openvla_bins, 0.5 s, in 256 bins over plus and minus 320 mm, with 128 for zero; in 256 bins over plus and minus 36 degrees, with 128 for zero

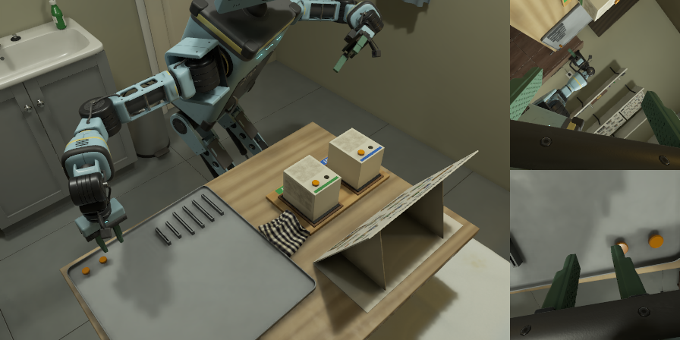R -382 193 1177, 4 72 70, -75 48 -45, 36. L 306 -370 1481, -51 74 -44, 35 -29 -89, 110. Base. Camera 1029, -4 -72 -69

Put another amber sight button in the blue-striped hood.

114 131 131 128 128 128 83 128 128 128 128 128 128 255 128 128 128
